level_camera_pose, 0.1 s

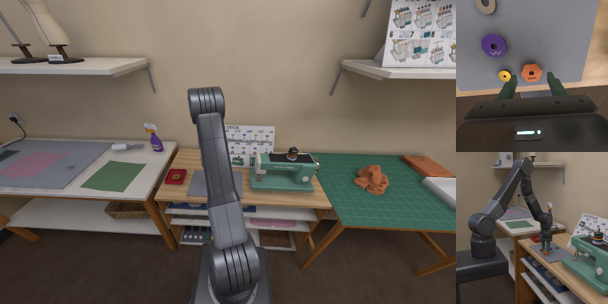R -38 727 589, 0 100 0, 100 0 -6, 63. Base. Camera 776, 0 62 79, 100 0 0
R491682397500600500600500494063 B500500500

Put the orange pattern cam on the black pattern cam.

R490684397
